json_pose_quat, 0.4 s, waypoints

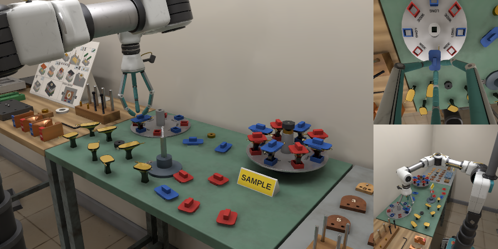R 546 120 82, 3 -1 -100, -53 -85 -1, 27, tips 0 -20 199, 18 11 199, -16 9 199. Base. Camera -133 -880 496, 62 69 -36, 73 -68 -3
{"arm": {"position": [0.546, 0.120, 0.082], "rotation": [0.000, 0.961, -0.276, 0.018], "gripper": 0.027, "thumb": [0.000, -0.020, 0.199], "index": [0.018, 0.011, 0.199], "middle": [-0.016, 0.009, 0.199]}, "base": [0.000, 0.000, 0.000]}

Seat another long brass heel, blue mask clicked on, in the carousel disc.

{"arm": {"position": [0.490, 0.009, 0.131], "rotation": [-0.002, 0.998, -0.060, 0.013], "gripper": 0.031, "thumb": [0.000, -0.022, 0.199], "index": [0.019, 0.011, 0.200], "middle": [-0.019, 0.011, 0.199]}}
